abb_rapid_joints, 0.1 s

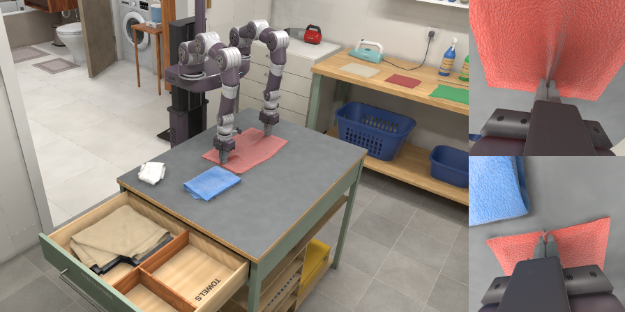R joints 18 60 25 105 2 -9 71, 336 -277 858, 0 0 -100, -100 0 0, 6. L joints -20 64 18 108 -1 -9 -70, 340 87 858, 0 0 -100, -100 1 0, 5. Torso joints 871. Base. Camera 1362 -1584 1911, -51 69 -52, 79 61 4
T_ROB_R: MoveAbsJ [17.5,60.0,24.6,104.8,1.6,-9.4,70.7], vmax, fine, tool0;
T_ROB_R: g_MoveTo 5.6;
T_ROB_L: MoveAbsJ [-19.8,63.7,17.6,107.7,-0.9,-9.2,-70.1], vmax, fine, tool0;
T_ROB_L: g_MoveTo 5.4;
Set_torso [871.4];
Set_base [0.0,0.0,0.0];

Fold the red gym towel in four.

T_ROB_R: MoveAbsJ [17.7,56.8,24.7,107.4,1.4,-8.9,70.7], vmax, fine, tool0;
T_ROB_R: g_MoveTo 6.8;
T_ROB_L: MoveAbsJ [-19.9,60.7,17.6,110.2,-0.7,-8.6,-70.1], vmax, fine, tool0;
T_ROB_L: g_MoveTo 6.7;
